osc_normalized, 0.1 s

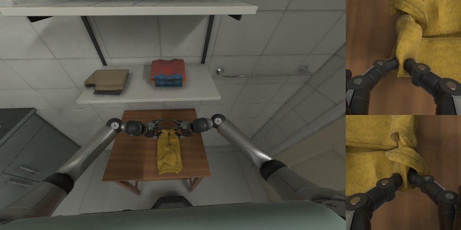R 557 -51 850, 36 52 -77, 90 2 43, 2, tips 0 -9 144, 23 84 143, 0 11 147, -23 81 144. L 562 59 855, 38 -52 -76, -90 -1 -44, 2, tips 0 8 144, 23 -77 145, 0 -11 148, -23 -77 145. Base. Head -3 49. Camera 133 -4 1507, 66 -3 -75, -5 -100 0

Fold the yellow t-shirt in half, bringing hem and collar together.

[-0.080, -0.002, 0.022, 0.002, -0.015, -0.002, 1.00, 0.000, 0.000, 0.000, 0.000, 0.000, 0.000, 0.000, 0.000, 0.000, 0.000, 0.000, 0.000, -0.082, -0.006, 0.017, 0.003, -0.011, 0.002, 1.00, 0.000, 0.000, 0.000, 0.000, 0.000, 0.000, 0.000, 0.000, 0.000, 0.000, 0.000, 0.000, 0.000, 0.000, 0.000, 0.000, 0.000]
